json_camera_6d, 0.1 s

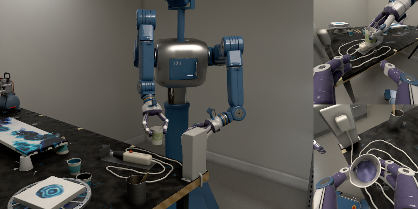R 2 122 1355, 23 88 -42, -95 10 -31, 49, tips 0 -34 145, 12 32 146, -12 33 146. L 157 135 1378, -91 40 -14, -25 -24 94, 66, tips 0 42 146, 12 -41 146, -12 -41 147. Camera 586, -1 -97 -25
{"right": {"position": [0.002, 0.122, 1.355], "rotation": [0.233, -0.470, -0.851, -0.945, 0.095, -0.312], "gripper": 0.049, "thumb": [0.000, -0.034, 0.145], "index": [0.012, 0.032, 0.146], "middle": [-0.012, 0.033, 0.146]}, "left": {"position": [0.157, 0.135, 1.378], "rotation": [-0.342, -0.885, -0.315, -0.251, -0.237, 0.939], "gripper": 0.066, "thumb": [0.000, 0.042, 0.146], "index": [0.012, -0.041, 0.146], "middle": [-0.012, -0.041, 0.147]}}

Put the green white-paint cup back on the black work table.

{"right": {"position": [-0.045, 0.106, 1.359], "rotation": [0.124, -0.461, -0.879, -0.984, 0.055, -0.168], "gripper": 0.034, "thumb": [0.000, -0.029, 0.144], "index": [0.012, 0.029, 0.145], "middle": [-0.012, 0.030, 0.146]}, "left": {"position": [0.166, 0.131, 1.379], "rotation": [-0.345, -0.884, -0.315, -0.248, -0.238, 0.939], "gripper": 0.066, "thumb": [0.000, 0.043, 0.146], "index": [0.012, -0.041, 0.146], "middle": [-0.012, -0.040, 0.147]}}
